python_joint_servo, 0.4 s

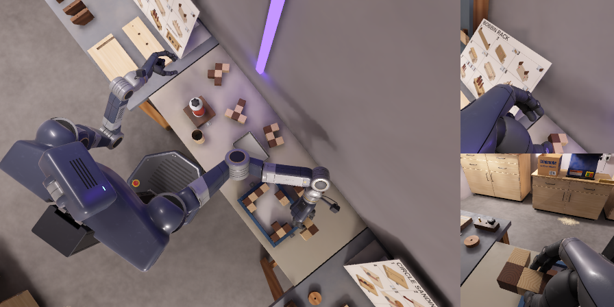R joints 23 69 57 49 -100 -102 138, 322 -657 203, -15 -53 -84, -95 31 -2, 28, tips 15 26 124, 24 69 125, 6 69 125, -10 43 56, -22 42 51. L joints 9 16 -14 122 5 -75 68, 532 133 261, 52 -63 -57, -77 -64 1, 39, tips 15 -20 124, 24 -74 126, 6 -73 125, -10 -40 66, -21 -39 59. Torso joints 609. Base. Camera 275 -317 1457, 8 5 -100, 57 -82 0
right.servo_j([0.406, 1.211, 0.995, 0.850, -1.748, -1.784, 2.408])
right.gripper.move(0.028)
right.move_thumb(0.015, 0.026, 0.124)
right.move_index(0.024, 0.069, 0.125)
right.move_middle(0.006, 0.069, 0.125)
right.move_ring(-0.010, 0.043, 0.056)
right.move_little(-0.022, 0.042, 0.051)
left.servo_j([0.156, 0.273, -0.241, 2.135, 0.081, -1.303, 1.188])
left.gripper.move(0.039)
left.move_thumb(0.015, -0.020, 0.124)
left.move_index(0.024, -0.074, 0.126)
left.move_middle(0.006, -0.073, 0.125)
left.move_ring(-0.010, -0.040, 0.066)
left.move_little(-0.021, -0.039, 0.059)
torso.move(0.609)
base.move(0.000, 0.000, 0.000)

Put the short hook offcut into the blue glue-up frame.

right.servo_j([0.408, 1.211, 0.995, 0.849, -1.748, -1.783, 2.407])
right.gripper.move(0.013)
right.move_thumb(0.017, 0.045, 0.119)
right.move_index(0.022, 0.058, 0.123)
right.move_middle(0.006, 0.060, 0.121)
left.servo_j([0.154, 0.272, -0.243, 2.138, 0.076, -1.304, 1.191])
left.move_thumb(0.015, -0.019, 0.124)
left.move_ring(-0.010, -0.040, 0.065)
left.move_little(-0.021, -0.039, 0.058)
base.move(0.012, 0.025, 0.000)
